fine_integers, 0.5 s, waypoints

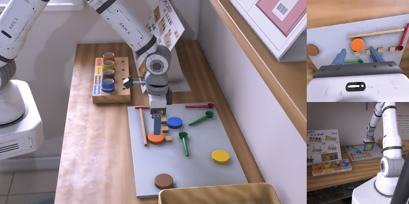R 493 -259 897, -1 1 -100, 35 94 1, 75. Camera 65 -1147 1626, 35 76 -55, 91 -42 1
49280,-25898,89704,-5619,-30791,-155,7453

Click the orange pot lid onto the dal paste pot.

49394,-25996,84356,-5744,-30788,-85,7453
